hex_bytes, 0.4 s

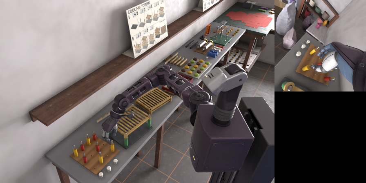R -131 958 848, 0 100 -1, -69 0 -73, 31, tips 13 17 104, 20 60 105, 5 60 105, -8 34 56, -18 33 50. Base. Camera 1090, 0 61 79, 100 -1 0

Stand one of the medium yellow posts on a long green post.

7D87DF8DF8137F6845ADC7FB82E8008007E68008007F4800800800800800800800800800800
